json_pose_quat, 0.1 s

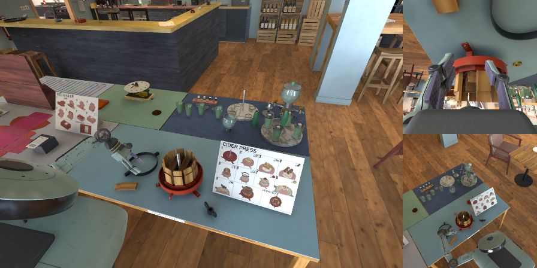R 663 88 122, 0 -61 -79, 100 5 -3, 55. Base. Camera -30 -437 952, 76 19 -62, 21 -98 -4
{"arm": {"position": [0.663, 0.088, 0.122], "rotation": [0.224, 0.650, 0.687, -0.235], "gripper": 0.055}, "base": [0.000, 0.000, 0.000]}

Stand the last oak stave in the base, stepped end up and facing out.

{"arm": {"position": [0.640, 0.120, 0.108], "rotation": [0.174, 0.649, 0.719, -0.180]}}
